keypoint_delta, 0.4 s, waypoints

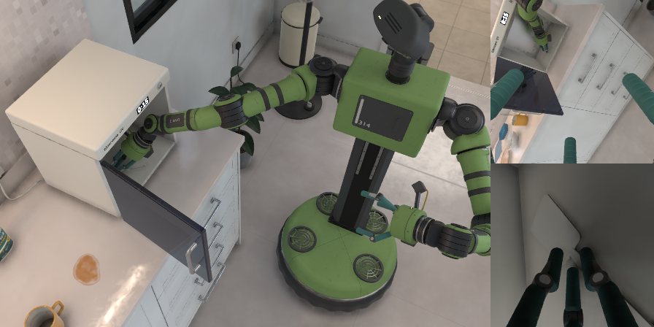R -442 1289 942, -69 68 -25, 2 37 93, 22. L 310 1024 621, -69 39 60, 72 43 55, 102. Camera 1329, 0 80 60, 100 0 0

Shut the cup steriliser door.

R533469481507503490506508506 L499500500500500500500500500
